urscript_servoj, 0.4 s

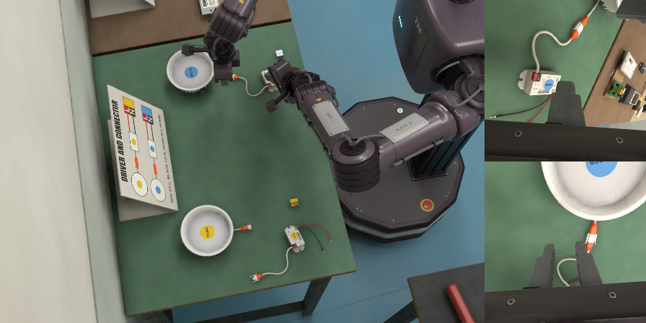R joints 102 14 -120 72 -68 20 -26, 571 -100 89, -1 1 -100, -10 -100 0, 24. L joints 98 24 -126 114 -13 -21 13, 447 -84 78, 34 -62 -71, 34 -62 70, 0. Torso joints 731. Base. Camera 641 773 1735, -4 -35 -93, -99 17 -2
servoj([1.7834, 0.2515, -2.0857, 1.2520, -1.1893, 0.3423, -0.4591]) # right
rq_move(200) # right
servoj([1.7153, 0.4239, -2.2034, 1.9851, -0.2341, -0.3660, 0.2349]) # left
rq_move(255) # left
set_torso([0.731])
set_base([0.000, 0.000, 0.0000])

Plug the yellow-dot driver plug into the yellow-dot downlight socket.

servoj([1.7301, 0.0377, -2.1029, 0.9486, -1.2169, 0.4315, -0.4370]) # right
rq_move(193) # right
servoj([1.7134, 0.5514, -2.1801, 1.9433, -0.2399, -0.0638, -0.0459]) # left
set_torso([0.734])
set_base([0.000, 0.000, -0.0002])
